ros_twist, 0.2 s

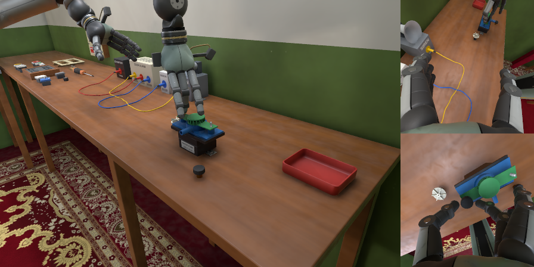R 510 -45 105, -2 -9 -100, -28 -96 9, 31, tips 0 -25 145, 23 89 139, 0 24 146, -23 89 139. L 485 319 190, 24 -77 -59, -93 -37 9, 126, tips 0 76 145, 23 -74 147, 0 -74 147, -23 -74 147. Base. Camera 199 -604 335, 49 75 -44, 83 -56 -5

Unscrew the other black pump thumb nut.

right_twist: {linear: {x: 0.001, y: -0.002, z: -0.002}, angular: {x: 0.02, y: 0.02, z: -1.94}}
right_gripper: {position: 0.032}
right_thumb: {thumb_x: 0.000, thumb_y: -0.005, thumb_z: 0.001}
right_index: {index_x: 0.000, index_y: 0.030, index_z: -0.020}
right_middle: {middle_x: 0.000, middle_y: 0.000, middle_z: 0.000}
right_ring: {ring_x: 0.000, ring_y: 0.029, ring_z: -0.021}
left_twist: {linear: {x: 0.000, y: 0.000, z: 0.000}, angular: {x: 0.00, y: 0.00, z: 0.00}}
left_gripper: {position: 0.126}
left_thumb: {thumb_x: 0.000, thumb_y: 0.000, thumb_z: 0.000}
left_index: {index_x: 0.000, index_y: 0.000, index_z: 0.000}
left_middle: {middle_x: 0.000, middle_y: 0.000, middle_z: 0.000}
left_ring: {ring_x: 0.000, ring_y: 0.000, ring_z: 0.000}
cmd_vel: {linear: {x: 0.000, y: 0.000}, angular: {z: 0.00}}
